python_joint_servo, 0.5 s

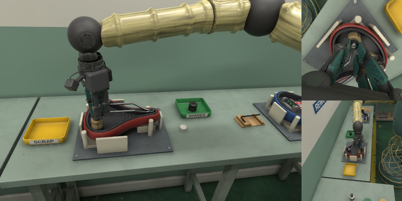R joints 98 -9 83 82 99 86 -20, 612 365 125, 1 -5 -100, 94 34 -1, 18. Torso joints 598. Camera 87 383 511, 78 -27 -56, -30 -95 5
arm.servo_j([1.716, -0.164, 1.451, 1.423, 1.724, 1.504, -0.353])
arm.gripper.move(0.018)
torso.move(0.598)

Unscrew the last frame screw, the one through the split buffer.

arm.servo_j([1.750, -0.168, 1.416, 1.420, 1.828, 1.463, 0.642])
